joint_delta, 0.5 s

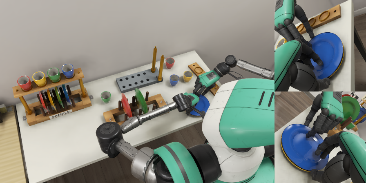R joints 67 66 -71 97 129 -65 -82, 446 -192 872, -1 26 -96, -8 96 26, 30, tips 15 24 124, 23 69 126, 6 69 126, -10 40 66, -21 39 59. L joints 75 29 -87 117 47 -55 34, 386 -102 864, 3 -8 -100, -50 86 -8, 18, tips 15 -24 125, 15 -69 125, 7 -44 74, -10 -40 66, -21 -39 59. Torso joints 236. Base. Camera -158 435 1946, 55 -25 -80, -39 -92 2

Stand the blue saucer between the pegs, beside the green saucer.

R499502500509498506506488t501501500i500500500m500500500r500500500l500500500 L390584530563293654556489t500497499i500500500m500500500r500501500l500499499 B500500500
